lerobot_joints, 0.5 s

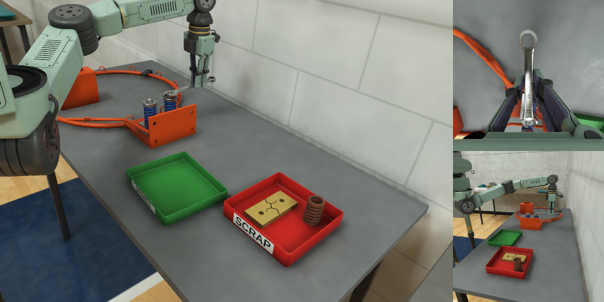R joints -57 105 88 64 78 98 -15, 799 258 130, -1 1 -100, 11 -99 -1, 17. Torso joints 609. Base. Camera 149 -565 536, 59 60 -54, 74 -67 7
{"j1.pos": -57.2, "j2.pos": 104.7, "j3.pos": 88.2, "j4.pos": 64.5, "j5.pos": 77.9, "j6.pos": 98.4, "j7.pos": -14.6, "grip.pos": 14, "t1.pos": 609.0, "forward.pos": 0.0, "left.pos": 0.0, "turn_left.pos": 0.0}

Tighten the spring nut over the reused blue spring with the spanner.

{"j1.pos": -57.1, "j2.pos": 104.2, "j3.pos": 86.1, "j4.pos": 71.3, "j5.pos": 77.4, "j6.pos": 98.3, "j7.pos": 0.8, "grip.pos": 0, "t1.pos": 608.9, "forward.pos": 0.0, "left.pos": 0.0, "turn_left.pos": 0.0}
